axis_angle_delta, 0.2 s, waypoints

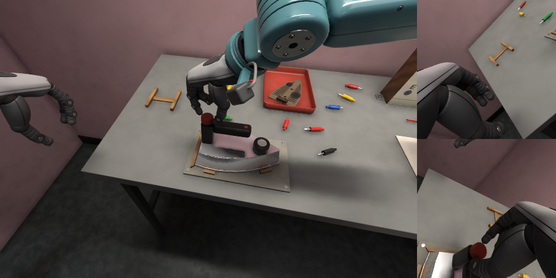R 499 -36 933, 0 -1 -100, 72 69 0, 17, tips 15 24 124, 15 70 125, 6 43 73. L 485 245 940, 0 0 -100, -94 33 0, 38, tips 15 -20 124, 23 -73 125, 6 -73 126. Base. Camera 210 -8 1209, 63 -7 -77, -10 -99 0

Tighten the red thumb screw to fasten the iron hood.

right position: 0.1 0.0 0.0; rotation: 0.00 0.02 1.00 22.0; gripper: 1.7; thumb: 0.0 0.0 0.0; index: 0.0 0.0 0.0; middle: 0.0 0.1 0.2
left position: 0.0 0.0 0.0; gripper: 3.8; thumb: 0.0 0.0 0.0; middle: -0.1 0.0 0.0
base: 0.0 0.0 0.0
